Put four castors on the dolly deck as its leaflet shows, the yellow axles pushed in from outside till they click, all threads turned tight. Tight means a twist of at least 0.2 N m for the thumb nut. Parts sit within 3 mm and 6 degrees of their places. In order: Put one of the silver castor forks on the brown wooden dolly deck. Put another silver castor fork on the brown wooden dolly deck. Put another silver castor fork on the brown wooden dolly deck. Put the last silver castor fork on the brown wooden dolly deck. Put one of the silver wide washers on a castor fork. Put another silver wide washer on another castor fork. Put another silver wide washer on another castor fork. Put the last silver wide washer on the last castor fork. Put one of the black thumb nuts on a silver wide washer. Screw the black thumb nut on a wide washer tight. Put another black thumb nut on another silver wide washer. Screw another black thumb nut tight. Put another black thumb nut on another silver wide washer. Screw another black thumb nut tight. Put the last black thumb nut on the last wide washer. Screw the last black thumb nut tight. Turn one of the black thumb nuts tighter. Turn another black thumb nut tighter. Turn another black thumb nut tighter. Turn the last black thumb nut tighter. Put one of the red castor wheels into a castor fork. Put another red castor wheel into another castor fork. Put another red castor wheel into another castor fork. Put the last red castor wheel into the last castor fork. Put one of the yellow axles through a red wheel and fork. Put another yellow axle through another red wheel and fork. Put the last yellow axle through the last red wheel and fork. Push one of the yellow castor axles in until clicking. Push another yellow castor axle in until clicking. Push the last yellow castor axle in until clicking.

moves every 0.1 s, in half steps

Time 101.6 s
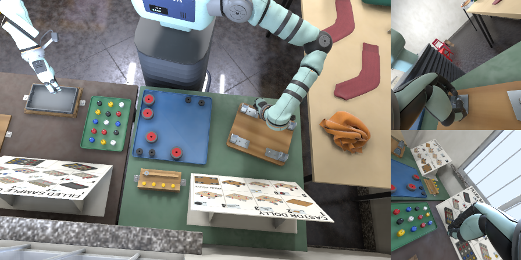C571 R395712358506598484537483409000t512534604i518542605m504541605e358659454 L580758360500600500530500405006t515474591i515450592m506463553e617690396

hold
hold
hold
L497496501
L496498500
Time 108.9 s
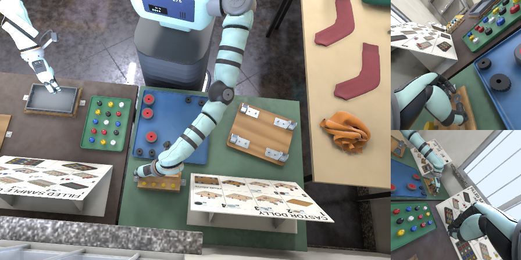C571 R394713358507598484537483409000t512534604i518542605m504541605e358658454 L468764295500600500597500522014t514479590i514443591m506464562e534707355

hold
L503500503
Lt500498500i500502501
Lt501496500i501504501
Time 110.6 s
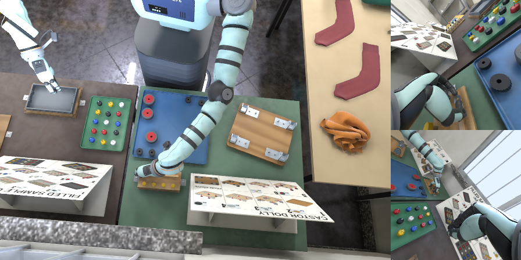C571 R394713358507598484537483409000t512534604i518542605m504541605e358658454 L468764295500600500597500522006t515474590i515449591m506464557e534707355

L509486504m500500497
L517470507500502500500
L528454511500510500500
L541444516500520500500
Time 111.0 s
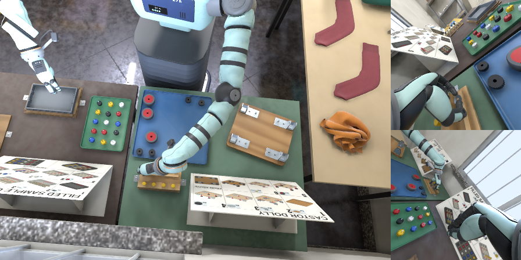C571 R394713358507598484537483409000t512534604i518542605m504541605e358658454 L472758296500600500598500517006t515475590i515450591m506464554e540707354

L558438521500526500500m500499499
L572438524500532500500
L585452529502534501500
L595468533502534501500
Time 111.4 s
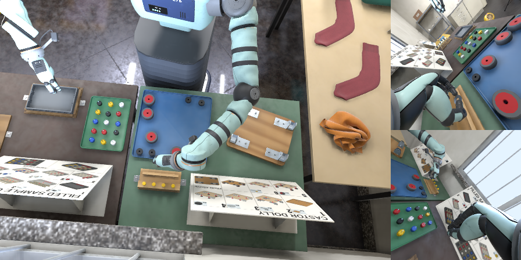C571 R394713358507598484537483409000t512534604i518542605m504541605e358658454 L489747302500600499600500494006t515475590i515450591m506463553e556705354

L599482532502534501500t500492497i501507497m500499499
L601492533503534499500
L603496534503536499500
L603498534503536499500
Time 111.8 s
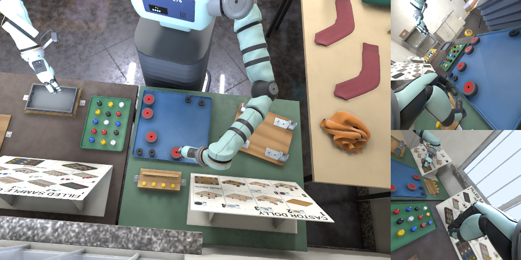C571 R395713358507598484537483409000t512534604i518542605m504541605e358658454 L511745309500600499595500468006t514474591i515450591m506462553e572705358

L601498533503534499500
L600498535503534499500
L601498533502534501500
L601498533502534501500
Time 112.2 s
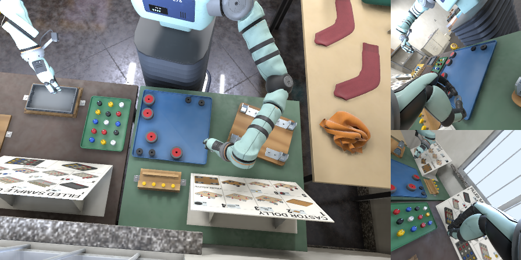C571 R395713358507598484537483409000t512534604i518542605m504541605e358658454 L533745316499600499584500445006t514474591i515450591m506462553e585703363

L602498536501534498500
L600500535501536498500
L596510534503534499500
L592522529503532499500
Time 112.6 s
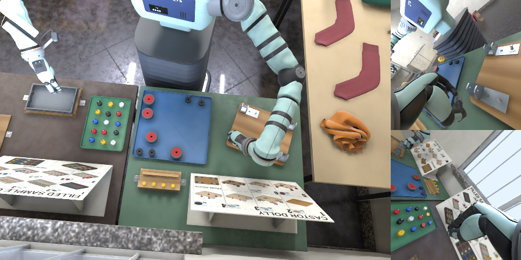C571 R395712358507598484537483409000t512534604i518542605m504541605e358658454 L554747323500600500567500426006t514475591i515450591m506462553e595699369

L574534525503530499500
L557542520500526500500
L539540515500516500500
L526530510
